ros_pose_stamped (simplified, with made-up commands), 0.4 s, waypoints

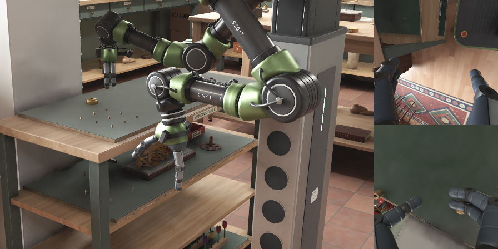R 675 -169 63, 0 -1 -100, -69 73 -1, 44, tips 0 -31 130, 12 30 131, -12 30 131. L 176 216 -8, 39 -2 -92, -92 5 -39, 126, tips 0 75 145, 12 -74 147, -12 -74 147. Base. Camera -633 1328 565, 52 -80 -31, -83 -55 3
right_pose: {position: {x: 0.6752, y: -0.1690, z: 0.0627}, orientation: {x: 0.369, y: -0.929, z: 0.005, w: 0.002}}
right_gripper: {position: 0.0438}
right_thumb: {thumb_x: 0.0000, thumb_y: -0.0312, thumb_z: 0.1299}
right_index: {index_x: 0.0115, index_y: 0.0296, index_z: 0.1308}
right_middle: {middle_x: -0.0115, middle_y: 0.0299, middle_z: 0.1308}
left_pose: {position: {x: 0.1757, y: 0.2164, z: -0.0083}, orientation: {x: -0.676, y: 0.710, z: -0.142, w: 0.137}}
left_gripper: {position: 0.1261}
left_thumb: {thumb_x: 0.0000, thumb_y: 0.0752, thumb_z: 0.1454}
left_index: {index_x: 0.0115, index_y: -0.0741, index_z: 0.1465}
left_middle: {middle_x: -0.0115, middle_y: -0.0741, middle_z: 0.1465}
base: {forward: 0.0000, left: 0.0000, turn_left: 0.000}

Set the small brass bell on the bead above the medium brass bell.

right_pose: {position: {x: 0.6786, y: -0.0768, z: 0.0397}, orientation: {x: 0.376, y: -0.927, z: 0.004, w: 0.000}}
right_thumb: {thumb_x: 0.0000, thumb_y: -0.0312, thumb_z: 0.1298}
right_index: {index_x: 0.0115, index_y: 0.0297, index_z: 0.1308}
right_middle: {middle_x: -0.0115, middle_y: 0.0300, middle_z: 0.1307}
left_pose: {position: {x: 0.1757, y: 0.2164, z: -0.0084}, orientation: {x: -0.676, y: 0.710, z: -0.143, w: 0.136}}
base: {forward: 0.0000, left: -0.0001, turn_left: 0.000}
